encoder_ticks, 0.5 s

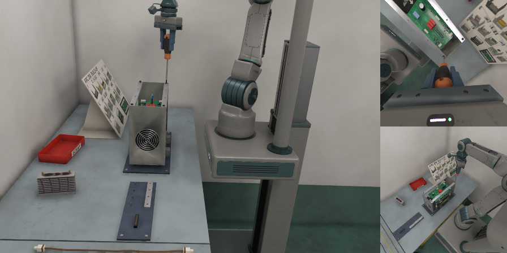R joints 132 24 119 109 -20 83 -60, 341 -184 404, 1 1 -100, 78 -63 0, 33. Torso joints 505. Base. Camera 320 1250 639, -6 -92 -38, -100 4 6
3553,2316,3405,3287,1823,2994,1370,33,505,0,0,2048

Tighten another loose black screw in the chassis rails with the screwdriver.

3629,2267,3433,3287,1860,2975,1971,23,505,0,0,2048
